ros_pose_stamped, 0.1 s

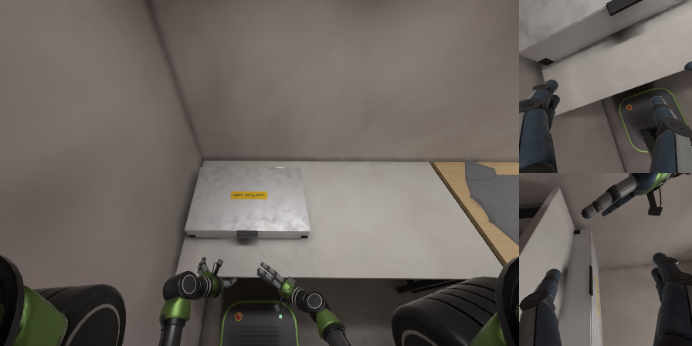R 271 -7 142, 53 84 7, -5 -5 100, 126, tips 0 -75 145, 12 74 146, -12 74 146. L 271 167 144, 51 0 -86, -40 -88 -24, 126, tips 0 75 145, 12 -74 146, -12 -74 146. Base. Head 0 52. Camera 94 0 1004, 62 0 -78, 0 -100 0
right_pose: {position: {x: 0.2709, y: -0.0072, z: 0.1421}, orientation: {x: 0.184, y: 0.655, z: 0.702, w: 0.208}}
right_gripper: {position: 0.1261}
right_thumb: {thumb_x: 0.0000, thumb_y: -0.0752, thumb_z: 0.1452}
right_index: {index_x: 0.0115, index_y: 0.0738, index_z: 0.1464}
right_middle: {middle_x: -0.0115, middle_y: 0.0743, middle_z: 0.1463}
left_pose: {position: {x: 0.2715, y: 0.1672, z: 0.1437}, orientation: {x: -0.936, y: 0.234, z: -0.257, w: 0.066}}
left_gripper: {position: 0.1261}
left_thumb: {thumb_x: 0.0000, thumb_y: 0.0755, thumb_z: 0.1450}
left_index: {index_x: 0.0115, index_y: -0.0738, index_z: 0.1463}
left_middle: {middle_x: -0.0115, middle_y: -0.0741, middle_z: 0.1463}
base: {forward: 0.0000, left: 0.0000, turn_left: 0.000}
head: {pan: 0.002, tilt: 0.906}

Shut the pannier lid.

right_pose: {position: {x: 0.2750, y: -0.0069, z: 0.1409}, orientation: {x: 0.186, y: 0.656, z: 0.702, w: 0.206}}
right_thumb: {thumb_x: 0.0000, thumb_y: -0.0754, thumb_z: 0.1451}
right_index: {index_x: 0.0115, index_y: 0.0737, index_z: 0.1465}
right_middle: {middle_x: -0.0115, middle_y: 0.0735, middle_z: 0.1463}
left_pose: {position: {x: 0.2755, y: 0.1673, z: 0.1424}, orientation: {x: -0.936, y: 0.234, z: -0.255, w: 0.066}}
left_thumb: {thumb_x: 0.0000, thumb_y: 0.0754, thumb_z: 0.1451}
left_index: {index_x: 0.0115, index_y: -0.0733, index_z: 0.1465}
left_middle: {middle_x: -0.0115, middle_y: -0.0732, middle_z: 0.1464}
base: {forward: -0.0224, left: 0.0000, turn_left: 0.000}
